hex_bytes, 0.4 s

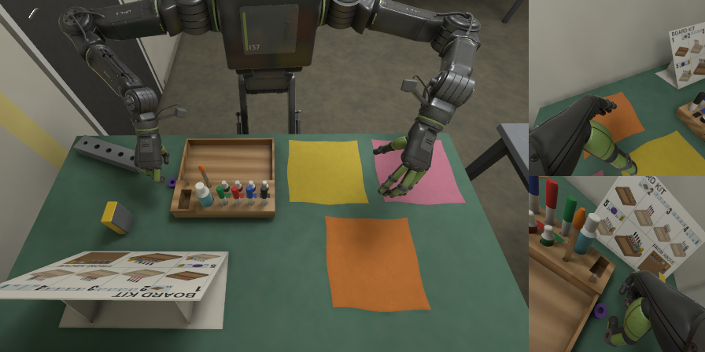R -324 682 427, 0 100 1, 0 1 -100, 27, tips 16 17 106, 16 76 107, 6 43 74, -10 40 66, -21 39 60. L 277 556 346, -46 89 3, 8 0 100, 96, tips 15 12 123, 21 -106 124, 4 -106 125, -13 -107 122, -28 -104 102. Base. Camera 760, -2 86 51, 100 2 0

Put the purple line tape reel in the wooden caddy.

80380485B800800800B7A800800800800800800800800800800800800800800800800800800800800800000800800800800800800800800800800800800800800800800800800
